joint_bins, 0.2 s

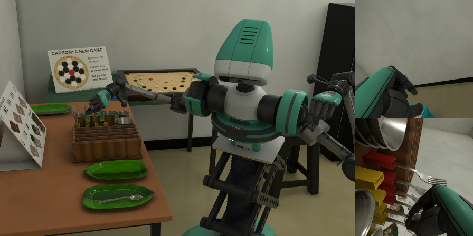R joints 142 145 -95 96 118 -63 -125, 278 -708 136, 68 -57 -47, 68 73 9, 0, tips 16 35 124, 17 55 126, 6 44 68, -10 41 61, -21 40 55. L joints 39 59 50 140 86 -105 24, 370 330 350, 47 -9 -88, -87 14 -48, 8, tips 15 -30 125, 15 -63 126, 7 -44 74, -10 -40 66, -21 -39 59. Torso joints 133. Base. Camera 1611 545 816, -81 -46 -36, -51 86 4

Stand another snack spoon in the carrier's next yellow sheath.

130 130 125 127 128 128 124 0 128 128 128 128 128 128 128 128 128 128 128 128 128 128 128 128 128 128 128 128 128 128 23 128 128 128 128 128 128 128 128 128 128 128 128 128 128 128 128 128 128 128
